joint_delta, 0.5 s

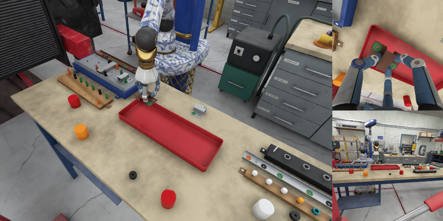R joints -34 38 -7 76 4 67 -64, 536 268 71, 0 -2 -100, -1 100 -2, 31, tips 0 -24 150, 19 13 147, -20 13 147. Torso joints 539. Base. Camera 999 682 611, -58 -39 -71, -60 80 5

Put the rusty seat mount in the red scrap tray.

R498524506513502459505486t500515494i500493498m501494499 B500500500
